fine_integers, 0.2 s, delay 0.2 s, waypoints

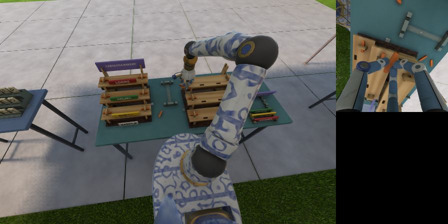R 495 -40 242, 0 0 -100, 98 -20 0, 8, tips 0 -15 147, 6 8 143, -7 8 143. Base. Head -7 60. Camera -62 143 847, 53 -6 -85, -12 -99 -1
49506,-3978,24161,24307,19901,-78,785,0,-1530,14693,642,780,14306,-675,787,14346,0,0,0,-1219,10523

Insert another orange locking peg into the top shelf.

55604,-11777,25161,22644,21744,22,0,0,-457,14186,323,97,14055,-250,169,14000,-5,28,0,-1222,10521
